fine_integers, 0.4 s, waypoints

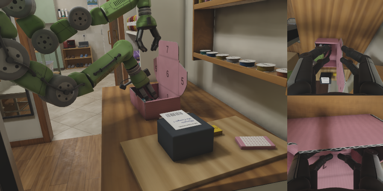R 558 39 869, 44 7 -90, 1 100 8, 54, tips 18 -32 146, 18 38 146, -18 14 143, -18 -14 142. L 601 150 1081, 1 -14 -99, 100 1 1, 29, tips 18 23 147, 18 -22 147, -18 -23 147, -18 23 147. Base. Camera 257 -815 1193, 28 90 -32, 95 -32 -6
55760,3932,86869,373,26864,1052,5367,1847,-3217,14645,1842,3750,14640,-1842,1364,14254,-1842,-1382,14243,60135,14972,108124,21359,21484,-1345,2948,1849,2306,14698,1842,-2243,14673,-1842,-2266,14674,-1842,2253,14674,0,0,0

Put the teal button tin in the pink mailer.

55747,3875,86917,371,26858,1072,6371,1847,-3925,14658,1842,4357,14648,-1842,2411,14355,-1842,-2429,14344,60106,14943,108146,21365,21491,-1342,2977,1845,2303,14703,1842,-2237,14665,-1842,-2255,14679,-1842,2242,14679,8,-3,-2
